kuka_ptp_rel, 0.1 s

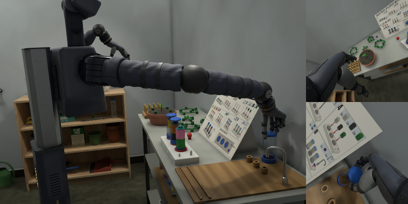R joints 81 53 -97 52 104 -40 -16, 684 -472 129, 0 0 -100, 99 16 0, 53, tips 15 13 124, 24 80 125, 6 81 125, -10 40 66, -22 39 59. L joints 93 89 -53 120 96 -90 23, 403 378 427, 0 0 -100, -98 18 0, 96, tips 15 12 123, 21 -106 124, 4 -106 125, -13 -107 122, -28 -104 102. Torso joints 713. Base. Camera -261 -1140 502, 50 85 -20, 86 -51 -5

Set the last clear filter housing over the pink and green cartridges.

R: GRIP(49.5)
R: SET_thumb({thumb_x 0.0, thumb_y -2.1, thumb_z 0.0})
R: SET_index({index_x 0.0, index_y 1.2, index_z 0.5})
R: SET_middle({middle_x 0.5, middle_y 1.3, middle_z 0.1})
